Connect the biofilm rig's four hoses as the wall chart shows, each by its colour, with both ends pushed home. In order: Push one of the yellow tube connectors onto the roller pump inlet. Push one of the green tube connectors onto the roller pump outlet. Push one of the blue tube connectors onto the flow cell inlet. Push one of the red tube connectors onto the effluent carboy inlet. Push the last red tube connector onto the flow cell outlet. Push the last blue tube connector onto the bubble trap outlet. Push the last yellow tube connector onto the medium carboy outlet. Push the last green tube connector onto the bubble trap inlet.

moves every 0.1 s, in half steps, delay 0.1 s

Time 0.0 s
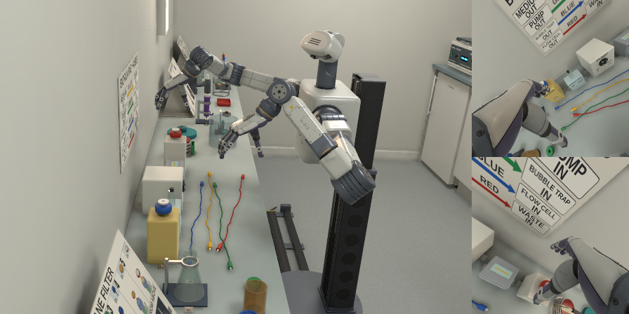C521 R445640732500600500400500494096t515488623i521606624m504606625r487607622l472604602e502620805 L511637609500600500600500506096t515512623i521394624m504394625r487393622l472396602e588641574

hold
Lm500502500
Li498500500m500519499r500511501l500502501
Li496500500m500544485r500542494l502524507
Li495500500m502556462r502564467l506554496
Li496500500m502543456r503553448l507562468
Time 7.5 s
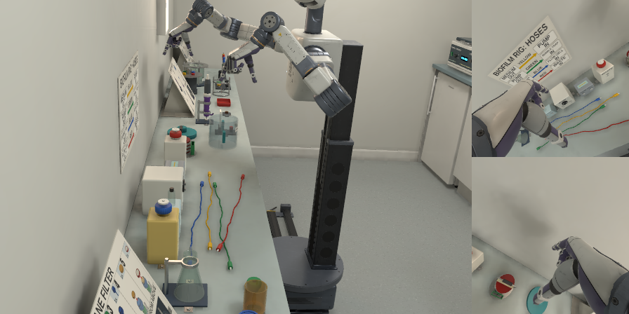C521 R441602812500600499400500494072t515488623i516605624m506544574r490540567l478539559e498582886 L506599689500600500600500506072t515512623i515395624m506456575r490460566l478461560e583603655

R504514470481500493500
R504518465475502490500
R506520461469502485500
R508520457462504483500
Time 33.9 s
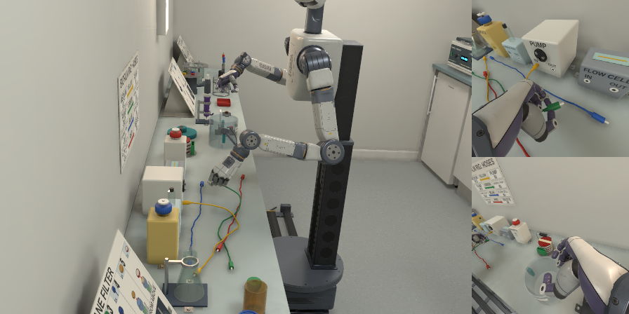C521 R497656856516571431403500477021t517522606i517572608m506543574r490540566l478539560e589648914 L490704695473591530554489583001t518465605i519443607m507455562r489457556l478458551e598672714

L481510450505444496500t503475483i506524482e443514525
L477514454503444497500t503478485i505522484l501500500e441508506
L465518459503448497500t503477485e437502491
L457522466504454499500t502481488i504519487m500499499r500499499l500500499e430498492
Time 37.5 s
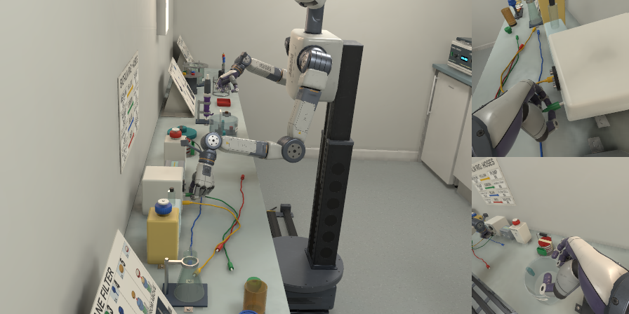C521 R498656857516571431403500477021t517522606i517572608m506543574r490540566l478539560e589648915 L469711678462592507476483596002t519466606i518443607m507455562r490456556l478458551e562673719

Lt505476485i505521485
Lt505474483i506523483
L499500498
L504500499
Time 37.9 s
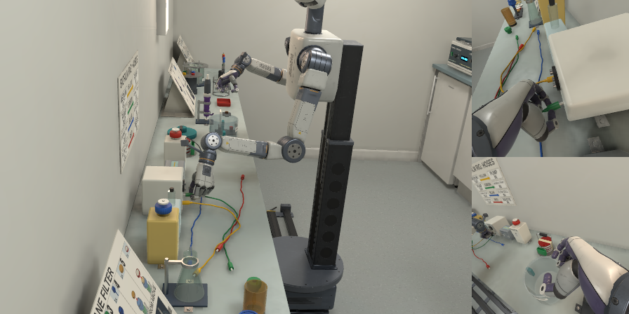C521 R498656856516571431403500477021t517522606i517572608m506543574r490540566l478539560e589648915 L469711678462592507476483596001t519466605i519443607m507455563r490457556l478458551e562673719

L509500498500508500500
L506502498500526503500t502476485i506522484
L505498496500532506500t500480488i505519487m500499499r500499499l500500499
L503498497500520503500t499485491i504516490m500499498r500499498
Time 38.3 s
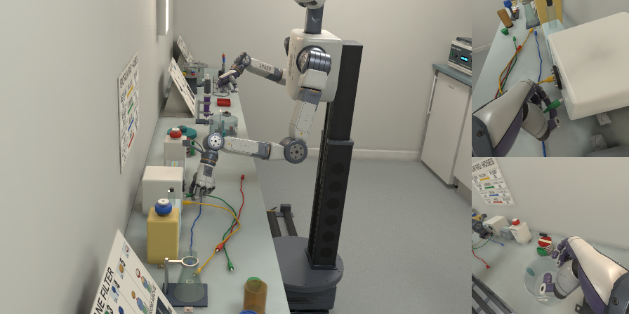C521 R497656856516571431403500477021t517522606i517572608m506543574r490540566l478539560e589648914 L470711678462592510484483597001t524465605i518443608m507455563r490457556l478458551e565673717

Lt498489494i502512493
Lt498490495i502511494
Li501512493m500501501r500500501l501500501
Lt500488494i498514491
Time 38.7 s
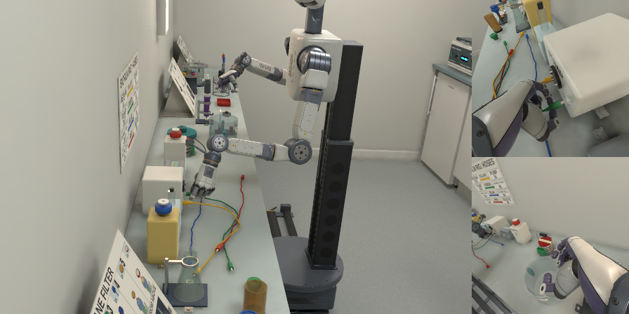C521 R497656856516571431403500477021t517522606i517572608m506543574r490540566l478539560e589648915 L470711678461591513493483598002t522466606i524443608m507454561r490456554l477458550e568673715

Li502512493
hold
L500502500500502500500
L500502500500508500500i500513492
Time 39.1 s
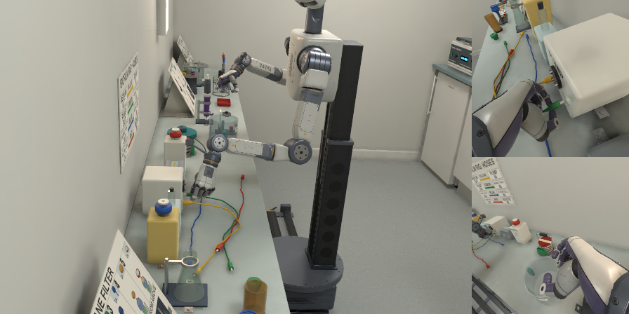C521 R497656856516571431403500477021t517522606i517572608m506543574r490540566l478539560e589648915 L470711678461591513493483598002t521466606i521442608m507455562r490456556l478458550e568673715

L502500499500514500500
L502498499500518500500
L502500499500516500500
L502500499500510500500
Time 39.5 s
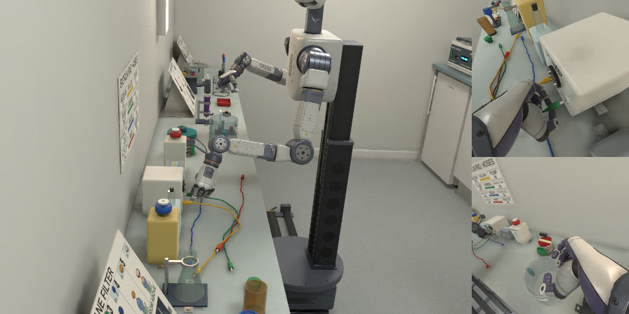C521 R497656856516571431403500477021t517522606i517572608m506543574r490540566l478539560e589648915 L470711678463591517502483598002t521466606i519442608m507455562r490456556l478458551e570673713

hold
hold
hold
L497500503500496500500
L491500502500492500500
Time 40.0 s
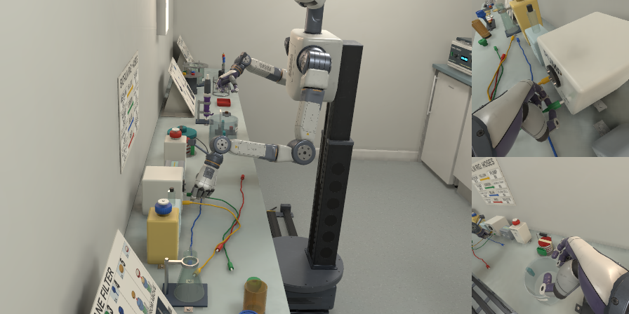C521 R497656856516571431403500477021t517522606i517572608m506543574r490540566l478539560e589648915 L470711678464591518506483598002t521466606i519443608m507455562r490456556l478458551e571672712

L489502502
L489502499
hold
Lt500486493i503515490
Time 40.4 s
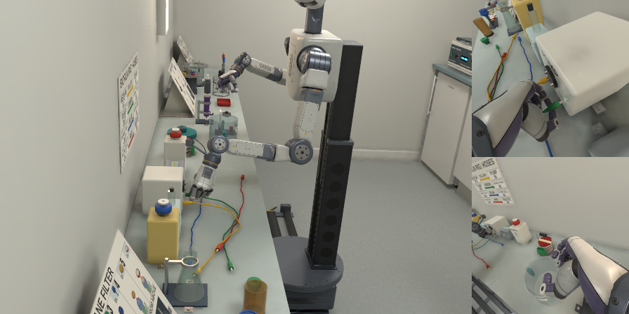C521 R497656856516571431403500477021t517522606i517572608m506543574r490540566l478539560e589648915 L469711678463591517502483598002t521466606i519443608m507455562r490456556l478458551e569672713

Lt501483491i504517488
Lt501481489i504519486
L496498501t502477486i506522483
L491496502t502475484i506524481
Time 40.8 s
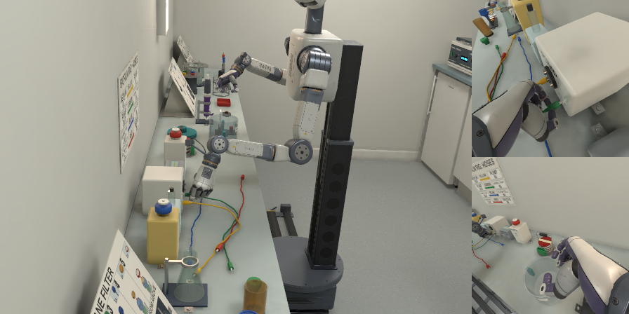C521 R497656856516571431403500477021t517522606i517572608m506543574r490540566l478539560e589648915 L469711678463591517502483598002t520466605i518443607m507455562r490456556l478458551e568672713

L486496502
L481496503500500500500
L478496505
L475494505
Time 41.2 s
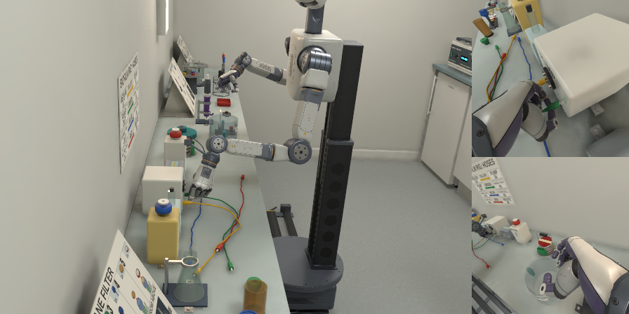C521 R498655856516571431403500477021t517522606i517572608m506543574r490540566l478539560e589648915 L468711678463591517502483598001t520465605i518443607m507455562r490456556l478458551e567672713

L471494506
L474496507e483494496
Le490496495
hold
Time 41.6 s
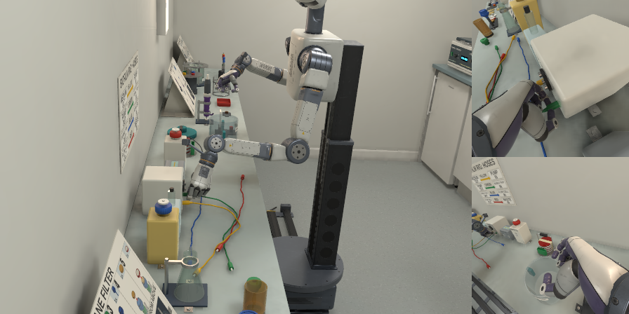C521 R498655856516571431403500477021t517522606i517572608m506543574r490540566l478539560e589648914 L466711678464592517501483598001t519465605i518442607m507455562r490456556l478458551e565672713

hold
L493498504
L503500500500500500500
L503500500t502476484
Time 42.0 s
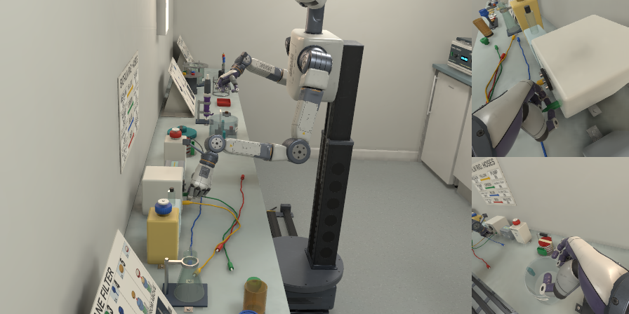C521 R498655856516571431403500477021t517522606i517572608m506543574r490540566l478539560e589648914 L466711678463591517502483598001t520465605i518442607m507455562r490456556l478458551e566672713

L501500502
L501500502
hold
Lt501481489i505519487
Lt500493497i501508497
L500498500t500501500i500499500
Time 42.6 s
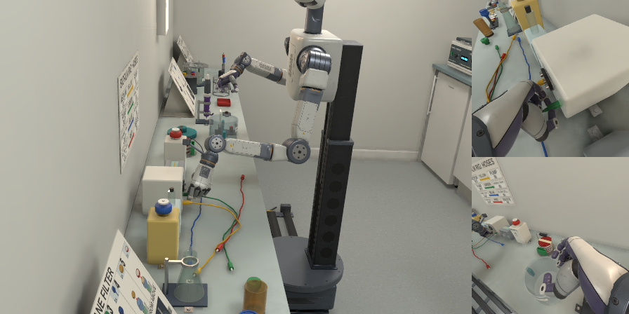C521 R497656856516571431403500477021t517522606i517572608m506543574r490540566l478539560e589648915 L467711678463592517501483598001t520465605i518442607m507455562r490456556l478458551e566672713

L507484499500504500500t500503500i500498500
L513470500498510501500t500505500i500496499
L520456504497528503500t498514501i499487498m500501505r500502504l500502503
L523456515496546501500t497511502i498487500m500502507r500503506
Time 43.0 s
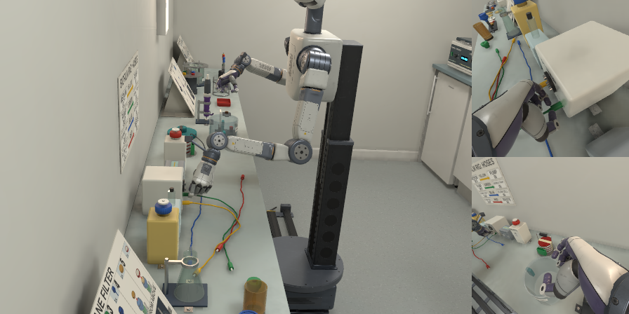C521 R497656856516571431403500477021t517522606i517572608m506543574r490540566l478539560e589648915 L468707678464591518506483598007t520469606i518439607m507455562r490456556l478458551e568672711

L521462527494556502500i499491500m500502508r500501504l501502506e556484449
L518474540495560504500t498501500m500500506r500501506l501501503
L515486548495560504500m500499505r500501505
L513492549495560504500i500501500r500502503l500500502
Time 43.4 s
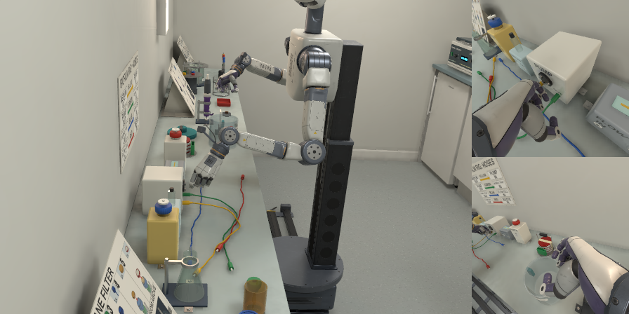C521 R497656856516571431403500477021t517522606i517572608m506543574r490540566l478539560e589648914 L473700685471592527545488588021t517478607i517427607m507457571r490459562l479460556e579669702

L513498552497562505500r500500502
L512502553498562507500r500500501
L512506553498560507500m500500501l500500502
L512510553498560507500
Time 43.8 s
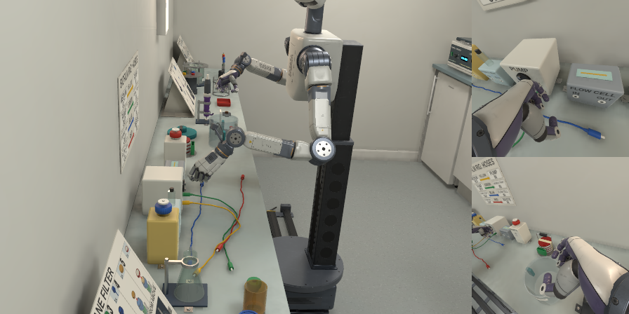C521 R497656856516571431403500477021t517522606i517572608m506543574r490540566l478539560e589648914 L476699696482592535579492561021t516478607i517428607m507456574r490460565l478460558e587664694

L512514551499560508500
L509518550501560507500
L505526549501558507500
L502532546502552506500
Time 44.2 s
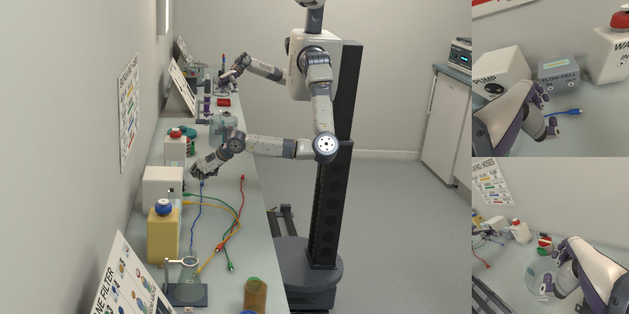C521 R497656856516571431403500477021t517522606i517572608m506543574r490540566l478539560e589648914 L479702708494592539598497521021t517478607i517428607m507456574r490460566l478460559e588657684

L499536535501534504500
L495534525501516502500
L497524515
hold
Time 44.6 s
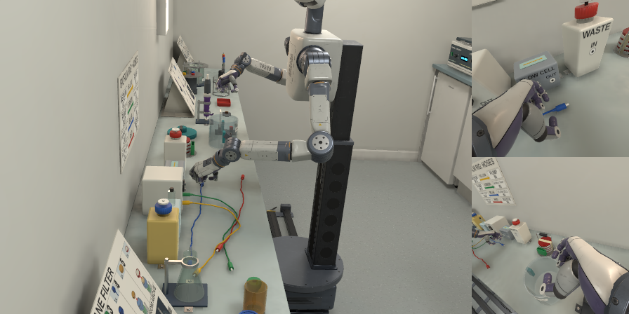C521 R497656856516571431403500477021t517522606i517572608m506543574r490540566l478539560e589648914 L479709715500591541600500500021t517478607i517428607m507456574r490460566l478460559e584656682

hold
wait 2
L494506502t501495499i501505500
L491514508498500501500
L489526512
